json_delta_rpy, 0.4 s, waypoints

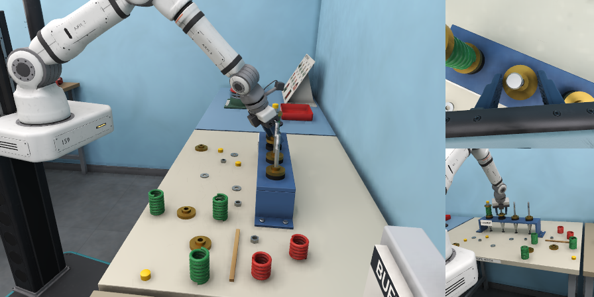R 738 265 142, 38 34 -86, 66 -75 0, 51. Base. Camera 928 -724 507, -32 87 -38, 94 35 1

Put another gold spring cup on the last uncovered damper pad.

{"arm": {"position": {"x": 0.2, "y": 0.0, "z": -11.4}, "rotation": {"roll": 0.0, "pitch": -0.1, "yaw": 0.0}, "grip": 0.33}, "base": {"forward": 0.1, "left": 0.0, "turn_left": 0.0}}
